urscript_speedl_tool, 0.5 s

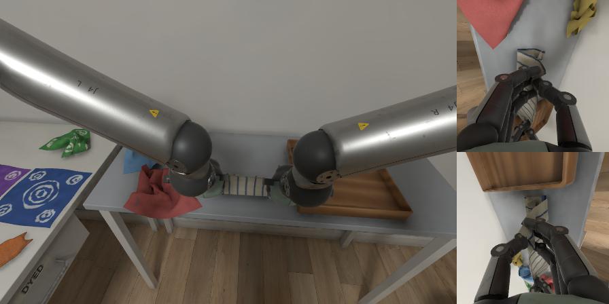R 135 466 402, 0 76 65, -12 65 -75, 0, tips 0 -7 146, 23 -6 144, 0 8 149, -23 -4 145. L -39 458 414, 11 76 64, 3 -65 76, 0, tips 0 8 145, 23 4 144, 0 -7 149, -23 3 145. Base. Camera 550, 0 65 76, 100 0 0

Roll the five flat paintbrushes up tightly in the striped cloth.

speedl(in_tool([-0.003, -0.062, -0.003, -0.11, 0.00, -0.01]), a=5) # right
rq_move(254) # right
set_thumb([0.000, 0.000, 0.000]) # right
set_index([0.000, 0.000, 0.000]) # right
set_middle([0.000, 0.000, 0.000]) # right
set_ring([0.000, 0.000, 0.000]) # right
speedl(in_tool([-0.004, 0.067, -0.002, 0.10, 0.00, -0.01]), a=5) # left
rq_move(255) # left
set_thumb([0.000, 0.000, 0.000]) # left
set_index([0.000, 0.000, 0.000]) # left
set_middle([0.000, 0.000, 0.000]) # left
set_ring([0.000, 0.000, 0.000]) # left
set_base([0.000, 0.000, 0.000])
